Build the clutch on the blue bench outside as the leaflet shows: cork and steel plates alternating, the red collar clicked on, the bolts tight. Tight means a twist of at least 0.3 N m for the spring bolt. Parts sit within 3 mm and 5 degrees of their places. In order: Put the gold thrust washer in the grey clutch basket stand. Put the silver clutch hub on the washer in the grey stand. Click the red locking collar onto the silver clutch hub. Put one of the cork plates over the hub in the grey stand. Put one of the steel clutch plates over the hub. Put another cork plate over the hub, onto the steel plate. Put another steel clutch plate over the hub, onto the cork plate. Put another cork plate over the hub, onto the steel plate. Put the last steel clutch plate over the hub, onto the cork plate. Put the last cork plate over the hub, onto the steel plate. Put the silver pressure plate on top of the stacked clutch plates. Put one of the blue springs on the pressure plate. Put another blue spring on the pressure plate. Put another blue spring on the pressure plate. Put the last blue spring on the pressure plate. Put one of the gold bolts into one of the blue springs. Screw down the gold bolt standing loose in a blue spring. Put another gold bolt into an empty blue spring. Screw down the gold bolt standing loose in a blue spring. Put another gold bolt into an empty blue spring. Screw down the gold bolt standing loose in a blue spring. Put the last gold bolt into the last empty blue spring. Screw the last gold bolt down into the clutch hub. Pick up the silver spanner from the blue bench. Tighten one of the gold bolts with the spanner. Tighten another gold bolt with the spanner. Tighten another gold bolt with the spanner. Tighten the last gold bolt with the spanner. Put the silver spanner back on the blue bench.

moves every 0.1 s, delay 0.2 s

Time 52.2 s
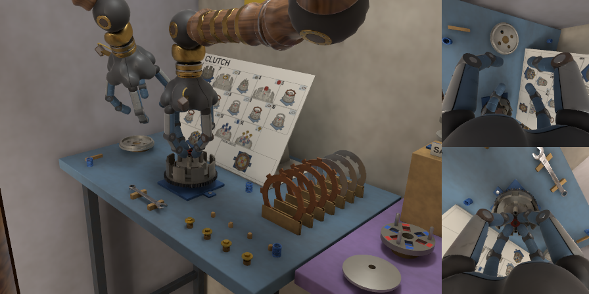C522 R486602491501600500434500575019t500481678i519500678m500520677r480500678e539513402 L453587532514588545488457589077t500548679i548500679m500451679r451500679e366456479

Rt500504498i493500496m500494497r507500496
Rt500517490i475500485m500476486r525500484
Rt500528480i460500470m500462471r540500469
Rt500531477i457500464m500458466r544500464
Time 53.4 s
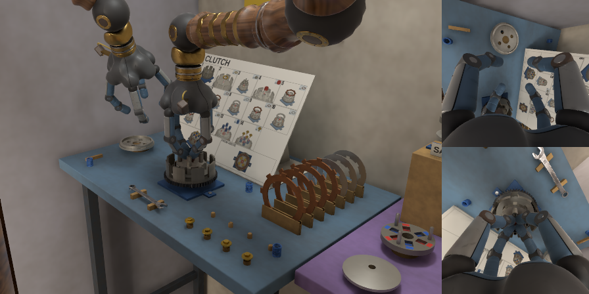C522 R486604491500600500434500575006t500487674i514499675m500512674r486499675e537513402 L453586532515588545488457589077t500548679i548500679m500451679r451500679e366456479

R501513499
R501508499
R501503499e500498502
R501498499
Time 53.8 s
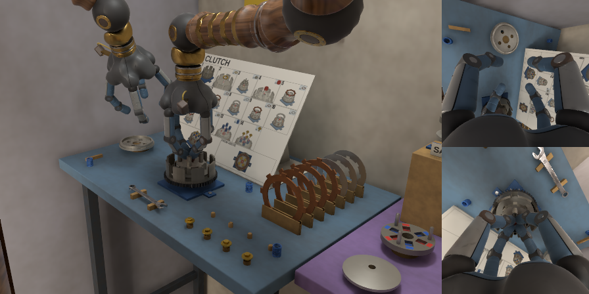C522 R486604491501600500434500575005t500487675i514499675m500512674r486499675e537513403 L453587532514588545488457589077t500548679i548500679m500451679r451500679e366457479

R501494499
hold
R501495498
hold
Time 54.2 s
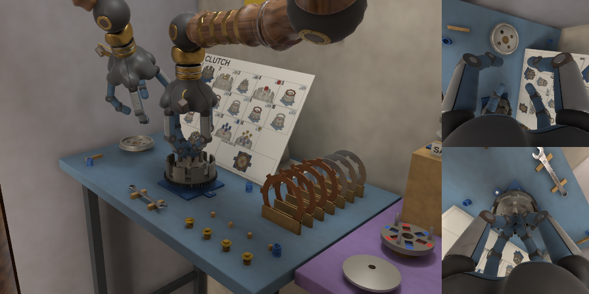C522 R486603491500600500434501575005t500487675i514499676m500512673r487499675e539512403 L453587532514588545488457589077t500548679i548500679m500451679r451500679e366457479

hold
Rt500525481i461501467m500465471r538501468
Rt500518488i470501478m500474481r529501479
Rt500503498i490501494m500494496r509501495
R501503498t500492503i506501502m500509504r493502503
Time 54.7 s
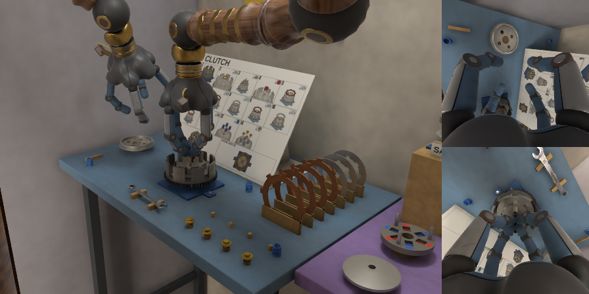C522 R486602491501600500434500575005t500487675i514499676m500512673r487499675e539512403 L453587532514588545488457589077t500548679i548500679m500451679r451500679e366456479

R501507499t500490504i509501503m500512505r490502504
R500508499t500489505i510501504m500513507r489502505
R500506498i509501504m500507504r494500503
R500504498t500499501i504500502m500501501r498500501
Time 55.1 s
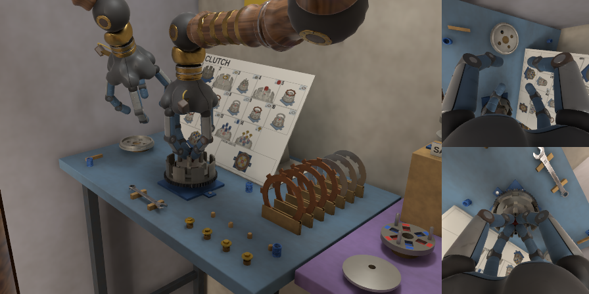C522 R486604491501600500434500575025t500478679i521500678m500522678r478500678e538513403 L453587532514588545488457589077t500548679i548500679m500451679r451500679e366456479

Rt500501499i499500499
Rm500499499r501500499
Rm500499499
Ri499500500
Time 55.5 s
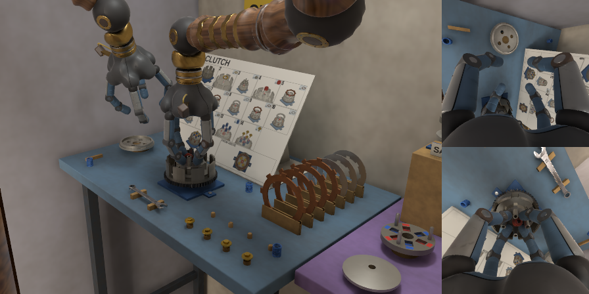C522 R486606491501600500434500575027t500477679i524500679m500523679r477500679e538514402 L453587532515588545488457589077t500548679i548500679m500451679r451500679e366456479

Rt500502500m500497500r503500500
Rt500504500m500496500r504500500
Rt500504500m500496500r504500500
Rt500500499i497500499m500498499r502500499
Rt500499499i496500498
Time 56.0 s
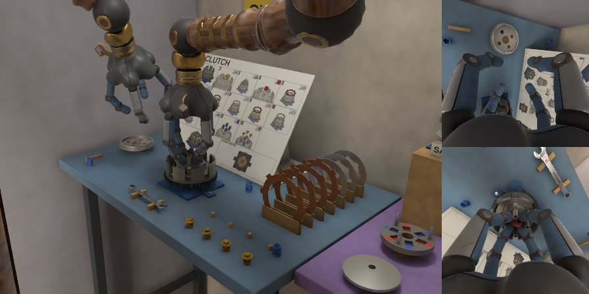C522 R486606491501600500434500575020t500480679i523500679m500520679r481500679e538514402 L453587532514588545488457589077t500548679i548500679m500451679r451500679e366456479

Rt500501500i495500499m500497499r502500499
Rt500502500m500497499
Ri495500499
hold
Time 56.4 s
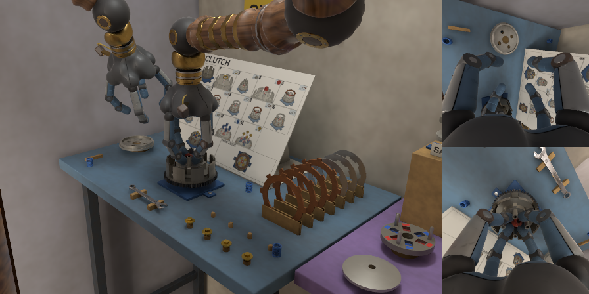C522 R486606491500600500434500575018t500481678i522500679m500519679r483500678e538514402 L453587532514588545488457589077t500548679i548500679m500451679r451500679e366456479

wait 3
R501499499
R501498499
R501497499
R501496499
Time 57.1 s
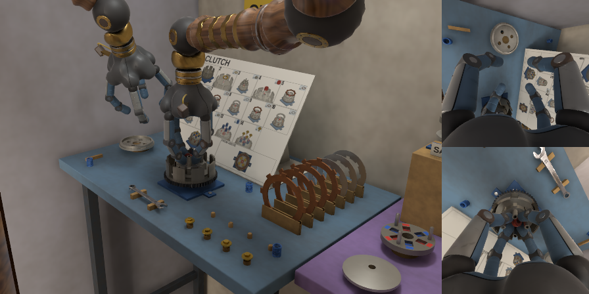C522 R486606491500600500434500575018t500481678i521500679m500519679r483500677e538514402 L453587532514588545488457589077t500548679i548500679m500451679r451500679e366456479

R501496499
hold
hold
R500498498
